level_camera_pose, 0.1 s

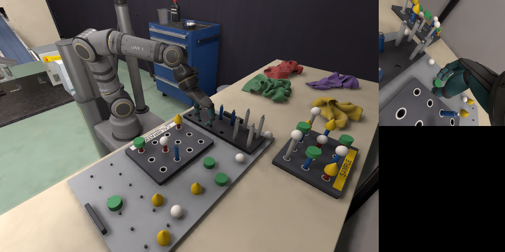R 42 379 522, 0 100 0, 73 0 -69, 27, tips 12 20 105, 20 59 105, 5 59 105. Base. Camera 514, -1 61 79, 100 1 0
R510595381500600500573500431027t500500500i500500500m500500500 B500500500

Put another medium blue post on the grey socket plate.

R524596392500600500574500433027
